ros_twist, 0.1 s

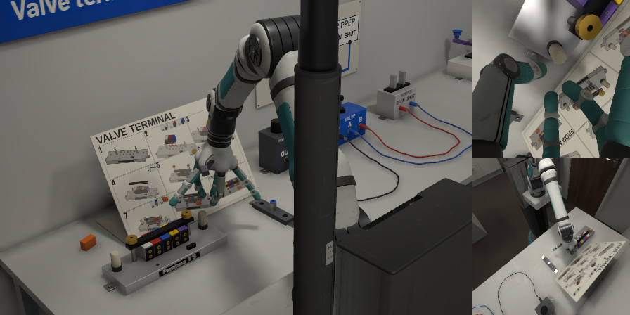R 612 -165 111, 12 14 -98, 93 -35 6, 27, tips 0 -22 146, 109 -36 133, 13 17 147, -13 18 146, -111 -36 131. Base. Camera -527 703 935, 68 -57 -45, -66 -75 -3

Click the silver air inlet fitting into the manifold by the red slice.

twist: {linear: {x: -0.047, y: -0.173, z: 0.041}, angular: {x: -0.95, y: -0.45, z: 1.40}}
gripper: {position: 0.029}
thumb: {thumb_x: 0.000, thumb_y: 0.000, thumb_z: 0.000}
index: {index_x: 0.009, index_y: -0.003, index_z: -0.008}
middle: {middle_x: 0.000, middle_y: 0.000, middle_z: 0.000}
ring: {ring_x: 0.000, ring_y: 0.000, ring_z: 0.000}
little: {little_x: 0.000, little_y: 0.000, little_z: 0.000}
cmd_vel: {linear: {x: 0.000, y: 0.000}, angular: {z: 0.00}}
